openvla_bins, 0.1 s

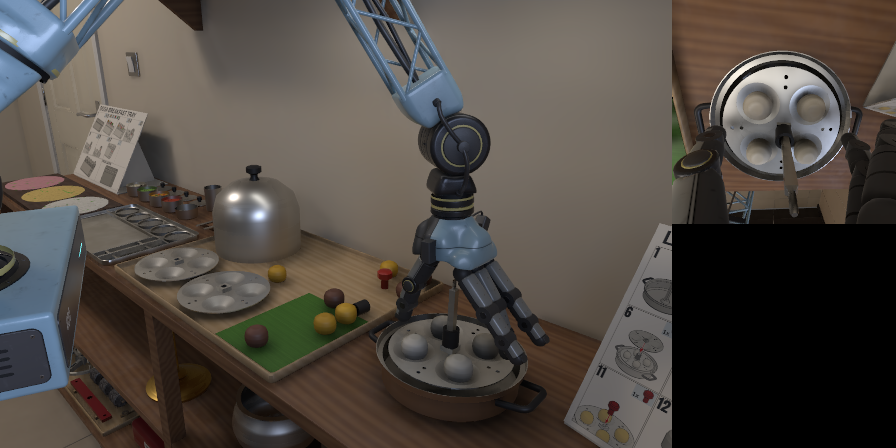R 174 153 792, 6 96 29, 70 16 -69, 152, tips 0 -91 177, 30 122 159, 0 91 178, -30 120 161. Camera 1328, -1 -94 -34

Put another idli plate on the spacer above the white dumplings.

128 123 126 128 128 128 246 128 131 128 128 128 128 128 126 128 128 128 128
